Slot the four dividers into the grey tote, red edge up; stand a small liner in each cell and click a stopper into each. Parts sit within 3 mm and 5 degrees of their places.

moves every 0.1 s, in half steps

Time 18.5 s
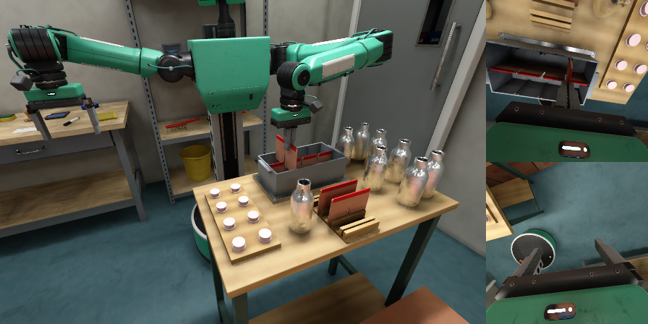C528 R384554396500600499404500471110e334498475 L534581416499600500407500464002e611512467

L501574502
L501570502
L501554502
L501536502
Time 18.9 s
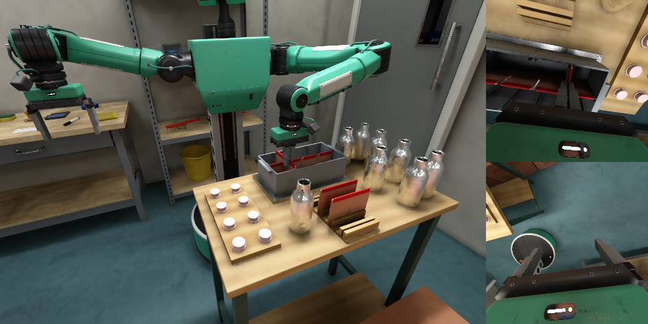C528 R384554396500600500404500471110e334498475 L534595416499600500407500464002e611520466

L502522504
hold
hold
hold
L501502502499502498522
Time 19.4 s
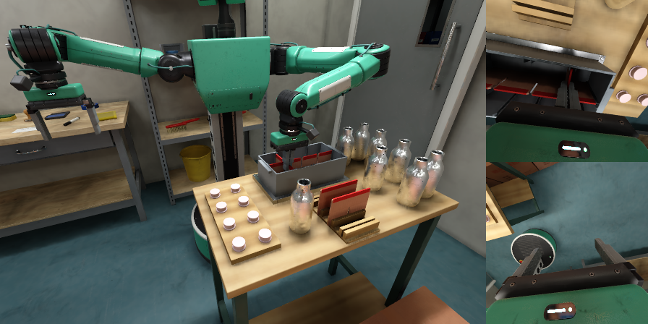C528 R384554396500600500404500471110e334498475 L534598416499600500407499464002e611522466

hold
L503502501500500500500
hold
L502490504
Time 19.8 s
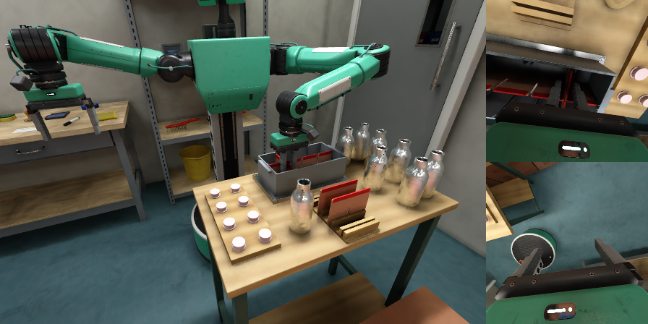C528 R384554396500600500404500471110e334498475 L534598416500600500407500464024e610522465

L502476504
L504454500e498470501
L508428494500498500500
L519424484500488500500
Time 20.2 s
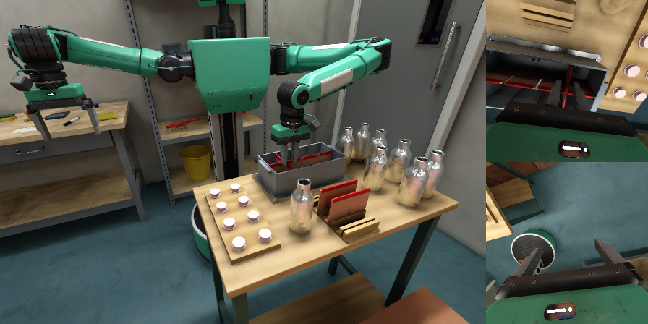C528 R384554396500600500404500471110e334498475 L534589415500600500407500464024e611516466

L536440472500472500500
L545462464500456500500
L545480464500444500500
L541492465500436500500
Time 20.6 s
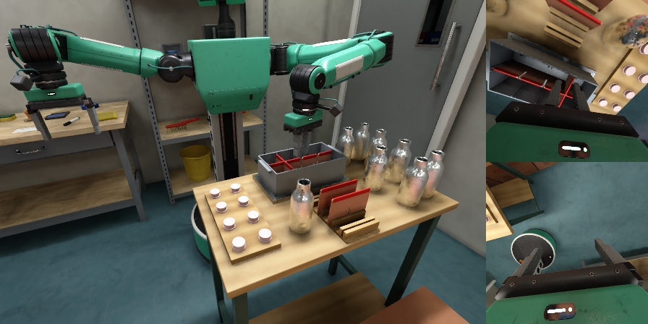C528 R384554396500600499404500471110e334498475 L543580408500600501422500438024e613513469

L541498465497434499500
L542500467497434499500
L542504467500436500500e500498500
L541506465500436500500
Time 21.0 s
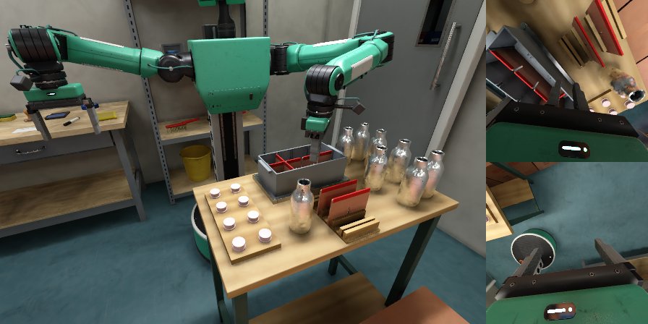C528 R384554396500600499404500471110e334498475 L551580400500600500460500408024e613513469

L540504466498436501500
L540504466498434501500
L542504467500434500500
L542506467500440500500
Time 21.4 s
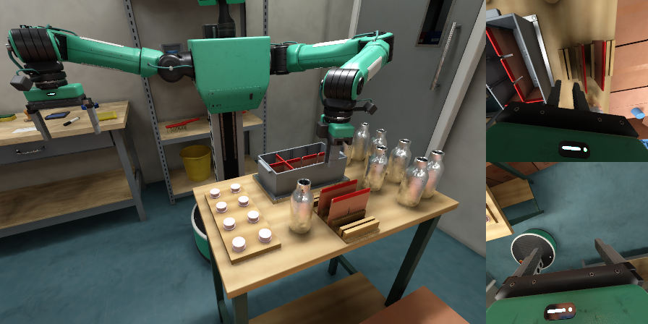C528 R384554396500600499404500471110e334498475 L560582392500600500508500400024e613513468

L543506465499450498500
L539506469499464498500
L529504478498480501500
L518500487498492501500
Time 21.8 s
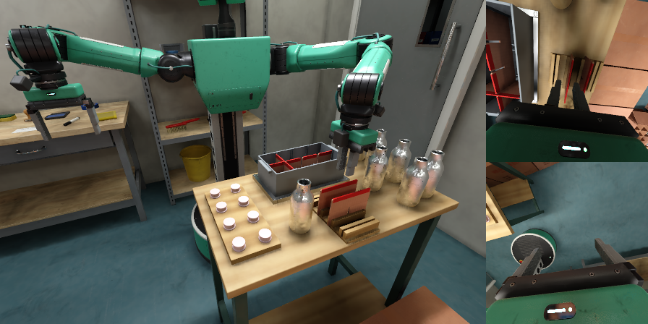C528 R384554396500600500404500471110e334498475 L567583385500600500535500406024e612515467

L509498496
hold
hold
hold
hold
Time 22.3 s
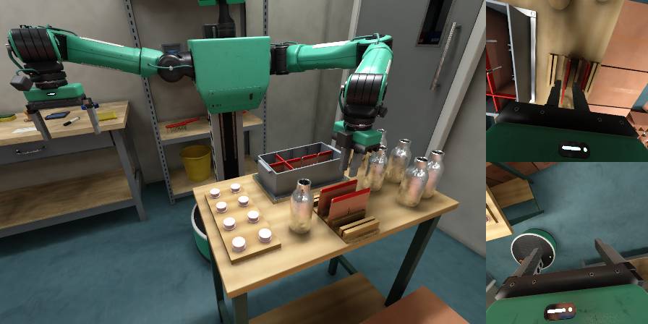C528 R384554396500600500404500471110e334498475 L568583384500600500536500407024e611515467

L502512504
L500528504
L500548504
L500558504500502500500e490522489
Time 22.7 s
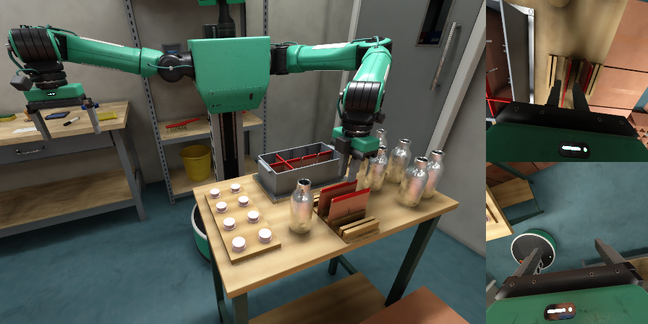C528 R384554396500600499404500471110e334498475 L568589385500600500536500407024e611518467

L501548502e491518491
L501530502
hold
L502504504
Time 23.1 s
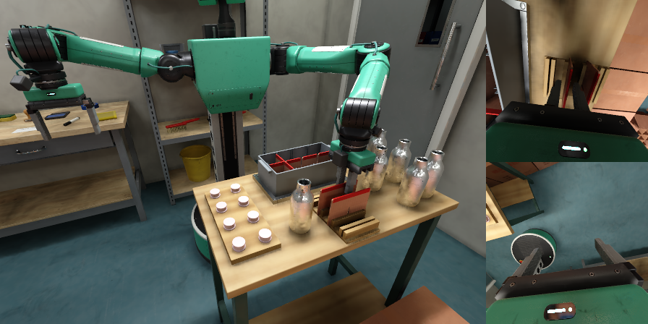C528 R384554396500600500404500471110e334498475 L568597385500600500535500406024e611521466

hold
L501498502500500500476
hold
hold
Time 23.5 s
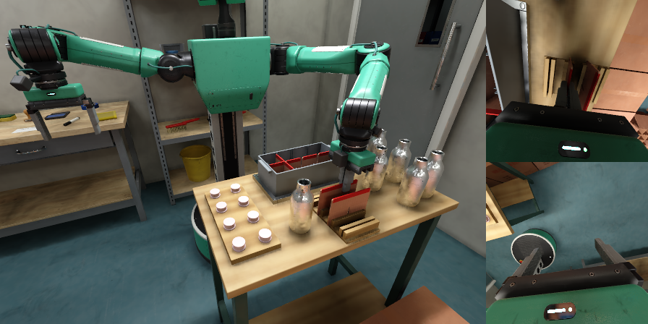C528 R384554396500600500404500471110e334498475 L568597385500600500535500406002e611521466

hold
hold
hold
L501482502
L502462504
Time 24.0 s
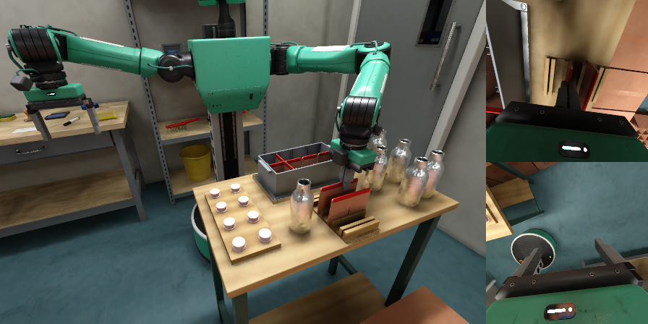C528 R384554396500600500404500471110e334498475 L568595385500600500535500406002e611520466

L501432506
L499410512500502500500
L497408528500512500500
L497424546500524500500
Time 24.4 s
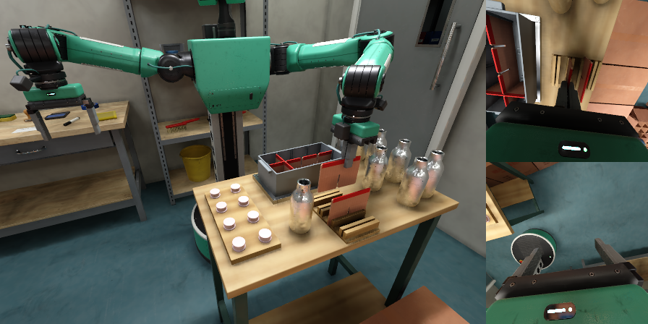C528 R384554396500600500404500471110e334498475 L568578388500600500530500404002e613512469

L498448554500542500500
L499468555502556499500
L497482554503564501500
L495488555503568501500
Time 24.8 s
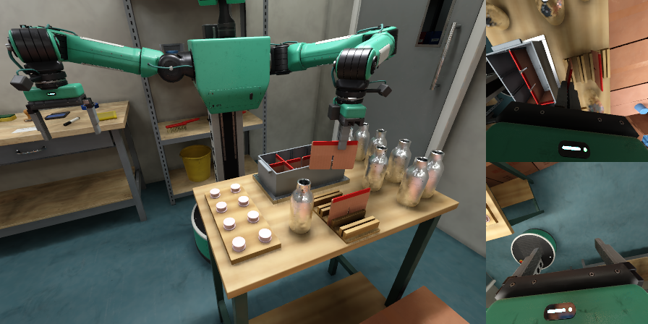C528 R384554396500600500404500471110e334498475 L567571400500600500488500401002e619509476

L497494554500568500500e521496526
L497496554500568500500
L497498554500568500500
L497498554500566500500
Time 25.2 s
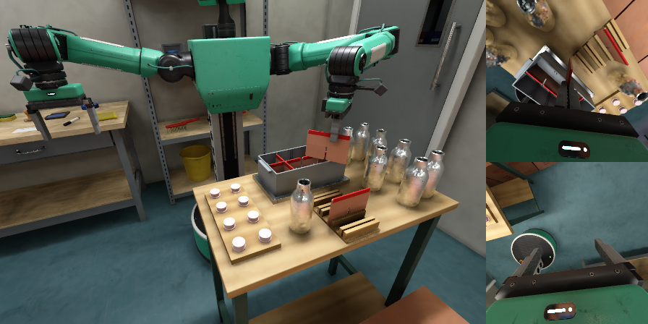C528 R384554396500600500404500471110e334498475 L566571411500600499441500419002e625509483

L497498554502566499500
L496498553503566501500
L497500554503560501500e516500526
L497500556500550500500
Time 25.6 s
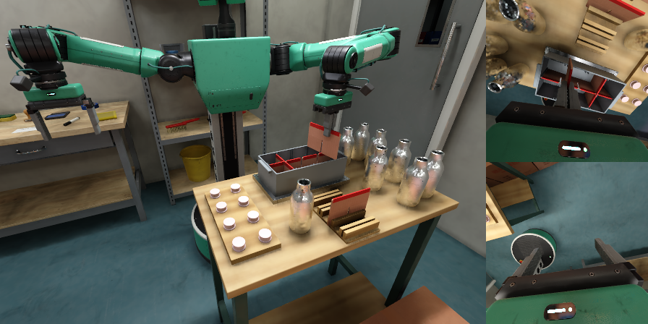C528 R384554396500600500404500471110e334498475 L565571422500600500411500454002e629510489

L498498547500532500500
L498498534500514500500
L499498518
hold
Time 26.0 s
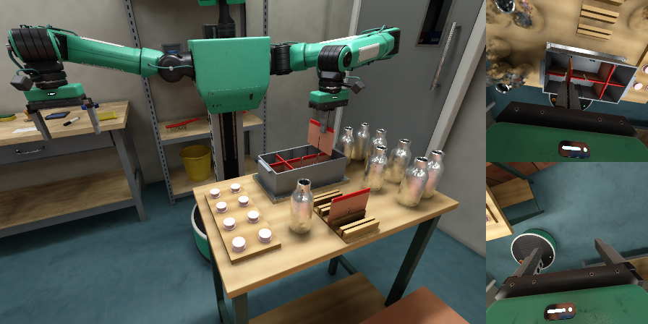C528 R384554396500600500404500471110e334498475 L565570428500600500407500464002e632510493

hold
hold
L501500502500502500500
hold
hold
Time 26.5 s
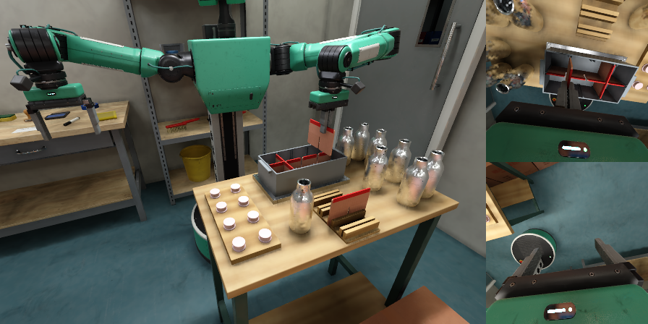C528 R384554396500600500404500471110e334498475 L565571428500600500406500465002e631510493

L502498504
L502500504
L501506502
L499516503
L499524503
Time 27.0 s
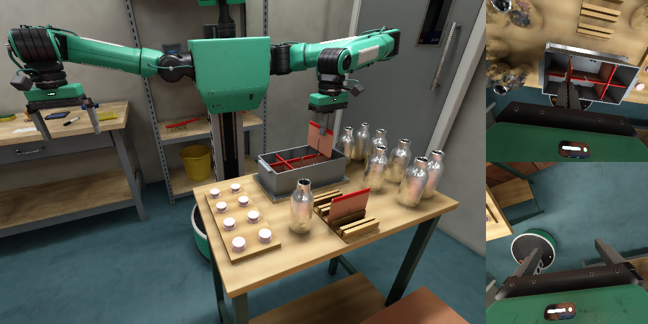C528 R384554396500600500404500471110e334498475 L564573428500600500406500465002e631511493

L501528502
L501538502
L501548502
L502564504
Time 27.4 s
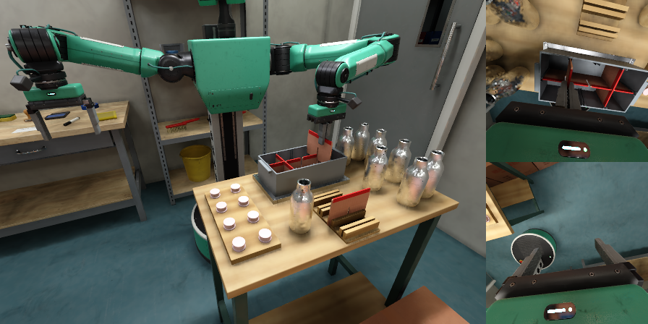C528 R384554396500600500404500471110e334498475 L564582428500600500406500465002e632515492

L501574502e498528492
L502570504
L501556502
L501538502
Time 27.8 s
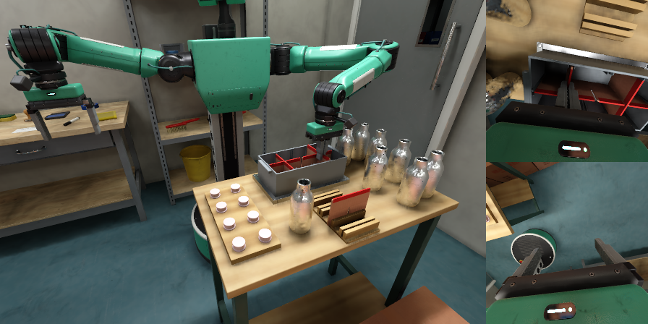C528 R384554396500600499404500471110e334498475 L564596428500600500406500465002e631521490

L501522502
hold
hold
hold
hold
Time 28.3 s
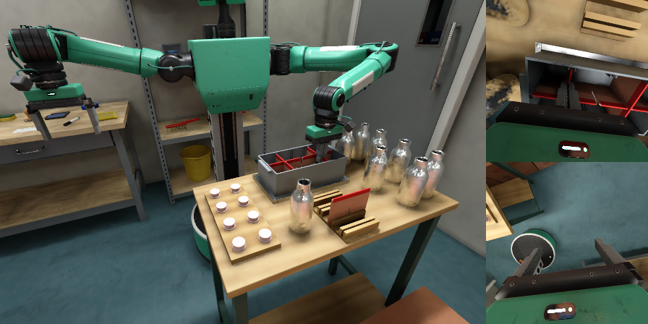C528 R384554396500600500404500471110e334498475 L564598428500600500406500465002e631522490

L502502504500500500522
hold
hold
L501498502
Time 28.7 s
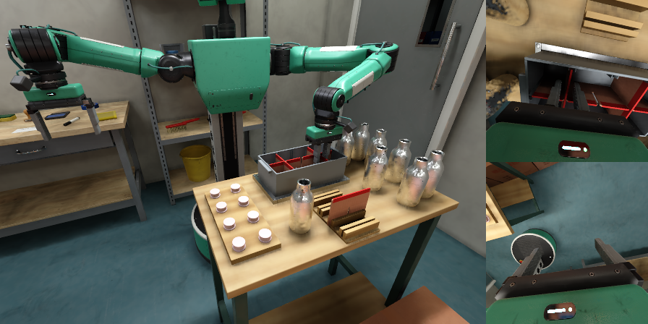C528 R384554396500600500404500471110e334498475 L564598428500600500406500465024e631522490

L501488502
L501474502
L501454497
L502430490500498500500
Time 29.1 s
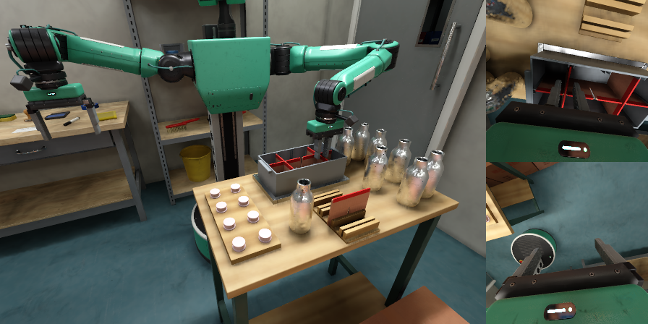C528 R384554396500600499404500471110e334498475 L564591427500600500407500464024e631520490

L504426472501488502500
L510442449501472502500e482470475
L512464435500456500500
L512480435499442498500
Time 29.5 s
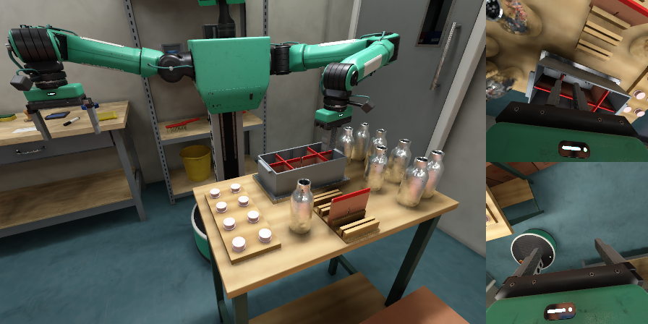C528 R384554396500600500404500471110e334498475 L566581416500600501418500443024e628514486

L511490438498436501500
L512496440498434501500
L513502441500434500500
L511504442500434500500
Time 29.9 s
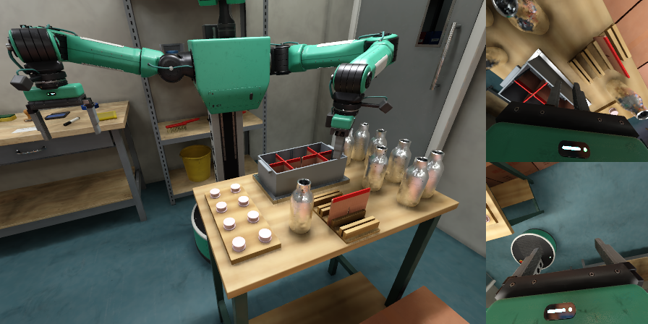C528 R384554396500600499404500471110e334498475 L568580402500600501455501411024e623514479

L510506440497434499500
L510506440497434499500e468500464
L512506440498434501500
L512504440498434501500
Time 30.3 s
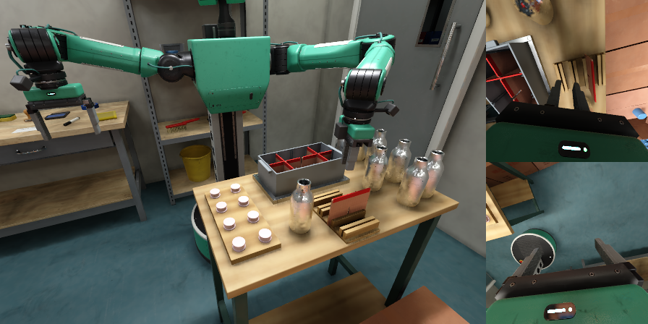C528 R384554396500600499404500471110e334498475 L570582389499600501503501400024e616515471

L512504440500440500500
L511504438499450498500
L509504447497466499500
L507504464497482499500
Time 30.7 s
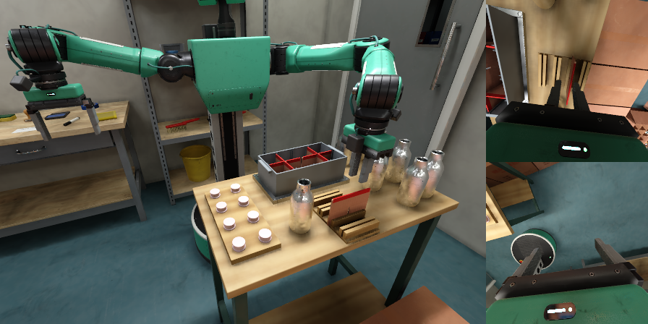C528 R384554396500600500404500471110e334498475 L572583376500600500535501406024e607517463

L506500480
hold
L500498500500500500500
hold
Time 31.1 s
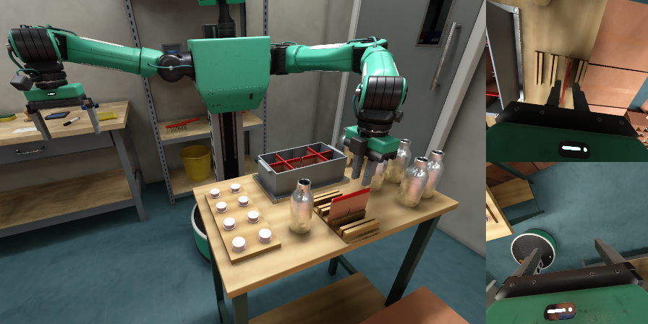C528 R384554396500600499404500471110e334498475 L572584374500600501537501407024e605517462

hold
hold
L503512503
L503528501
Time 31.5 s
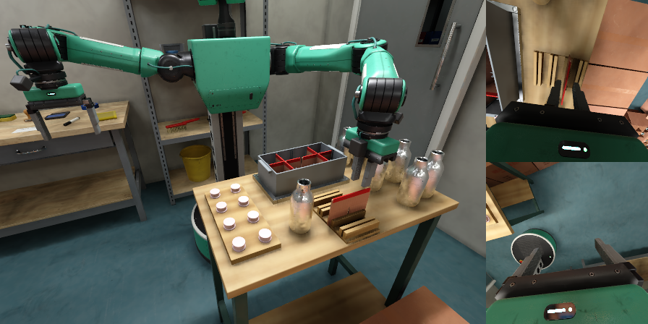C528 R384554396500600499404500471110e334498475 L572585374500600500536500407024e605518461

L501548502498500501500
L499558503
L501548502
L501530502
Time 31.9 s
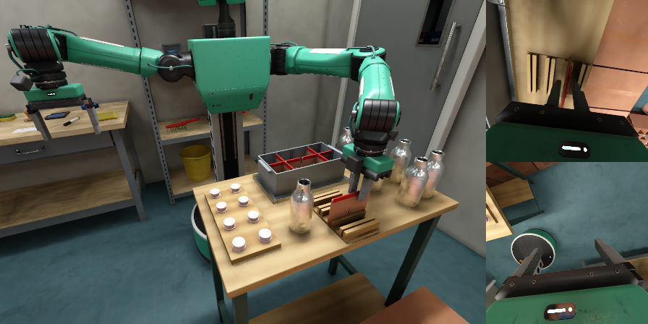C528 R384554396500600500404500471110e334498475 L572596374500600500536500407024e605523461

L501512502
hold
hold
L500498504500500500476
hold
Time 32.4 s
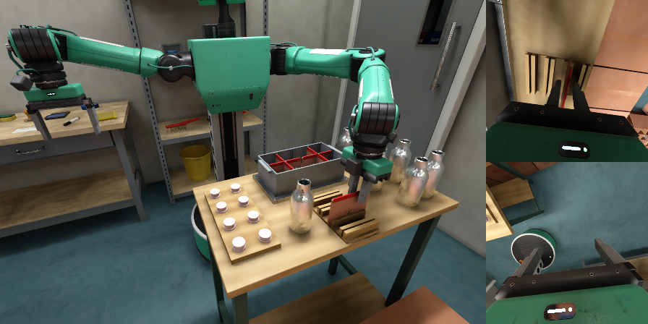C528 R384554396500600500404500471110e334498475 L572597374500600500536500407018e604524461

hold
hold
hold
hold
L501484502
